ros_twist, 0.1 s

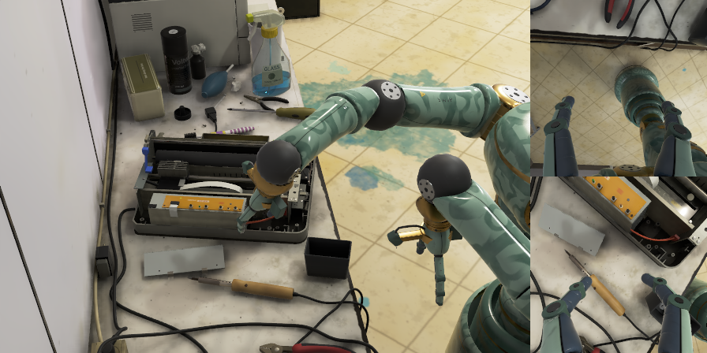R 557 -3 865, 19 -31 -93, -85 -52 0, 50, tips 0 -33 97, 0 28 97. L 330 212 926, 0 0 -100, 0 -100 0, 83, tips 0 50 96, 0 -49 97. Camera 616 927 1716, -6 -77 -63, -99 11 -4

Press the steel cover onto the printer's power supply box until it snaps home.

right_twist: {linear: {x: 0.169, y: -0.034, z: -0.016}, angular: {x: -0.42, y: -0.40, z: 1.34}}
right_gripper: {position: 0.061}
right_thumb: {thumb_x: 0.000, thumb_y: 0.000, thumb_z: 0.000}
right_index: {index_x: 0.000, index_y: 0.000, index_z: 0.000}
left_twist: {linear: {x: 0.000, y: 0.000, z: 0.000}, angular: {x: 0.00, y: 0.00, z: 0.00}}
left_gripper: {position: 0.083}
left_thumb: {thumb_x: 0.000, thumb_y: 0.000, thumb_z: 0.000}
left_index: {index_x: 0.000, index_y: 0.000, index_z: 0.000}
